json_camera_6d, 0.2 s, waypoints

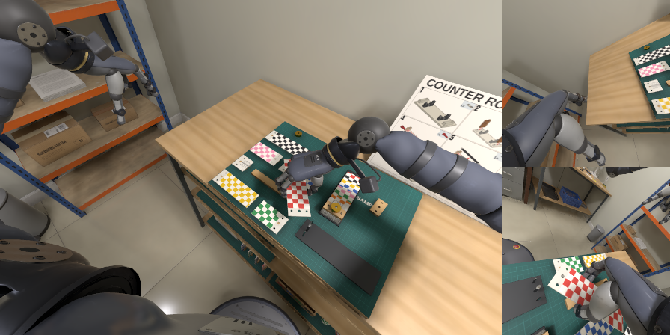R 123 65 551, -2 62 79, -100 -3 0, 52, tips 15 13 124, 23 80 126, 7 80 125, -10 41 57, -22 40 52. L -274 -151 494, 0 63 78, -30 74 -60, 96, tips 15 12 123, 23 -106 124, 6 -106 125, -10 -40 67, -21 -39 60. Base. Head 17 51. Camera 560, 0 -63 -78
{"right": {"position": [0.123, 0.065, 0.551], "rotation": [-0.027, 0.787, -0.616, -0.999, -0.032, 0.003], "gripper": 0.052, "thumb": [0.015, 0.013, 0.124], "index": [0.023, 0.080, 0.126], "middle": [0.007, 0.080, 0.125], "ring": [-0.010, 0.041, 0.057], "little": [-0.022, 0.040, 0.052]}, "left": {"position": [-0.274, -0.151, 0.494], "rotation": [0.954, 0.233, -0.190, -0.301, 0.742, -0.600], "gripper": 0.096, "thumb": [0.015, 0.012, 0.123], "index": [0.023, -0.106, 0.124], "middle": [0.006, -0.106, 0.125], "ring": [-0.010, -0.040, 0.067], "little": [-0.021, -0.039, 0.060]}, "base": [0.000, 0.000, 0.000], "head": [0.305, 0.891]}

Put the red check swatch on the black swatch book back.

{"right": {"position": [0.142, 0.093, 0.528], "rotation": [-0.656, 0.601, -0.457, -0.755, -0.527, 0.391], "gripper": 0.037, "thumb": [0.016, 0.025, 0.123], "index": [0.023, 0.074, 0.125], "middle": [0.006, 0.074, 0.124], "ring": [-0.010, 0.042, 0.056], "little": [-0.021, 0.040, 0.052]}, "left": {"position": [-0.276, -0.151, 0.495], "rotation": [0.954, 0.233, -0.189, -0.300, 0.742, -0.600], "gripper": 0.096, "thumb": [0.015, 0.012, 0.123], "index": [0.023, -0.106, 0.124], "middle": [0.005, -0.106, 0.125], "ring": [-0.010, -0.040, 0.066], "little": [-0.021, -0.039, 0.060]}, "base": [0.000, 0.000, 0.001], "head": [0.305, 0.891]}
